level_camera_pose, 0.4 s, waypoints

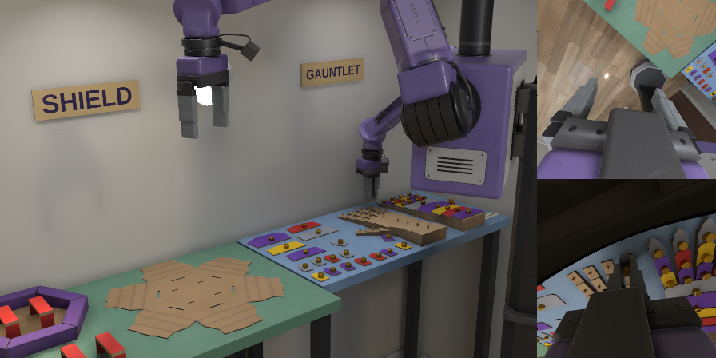R 325 633 1951, 0 100 0, 89 0 46, 14. L -115 220 1091, 0 100 0, 44 0 90, 94. Base. Camera 687, 0 28 96, 100 2 0
R581658738500600500589500546014 L471555523500600500544500590094 B500500500

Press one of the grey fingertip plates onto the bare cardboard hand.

R582665738500600500589500546011
